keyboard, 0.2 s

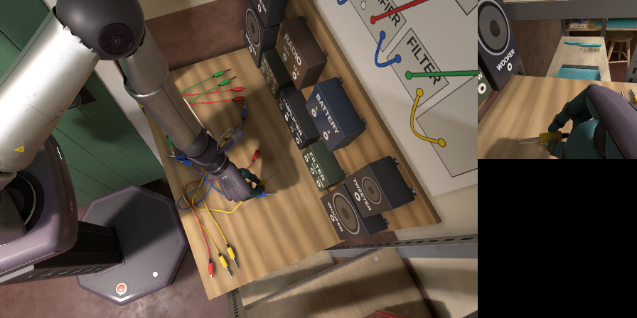R 86 798 182, 62 76 18, 27 0 -96, 0, tips 10 36 124, 18 56 126, 7 45 63, -10 43 56, -22 41 51. Base. Camera 892, 4 95 30, 100 -4 0

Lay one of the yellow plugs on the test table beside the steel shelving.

> d6 f3 s21 e8
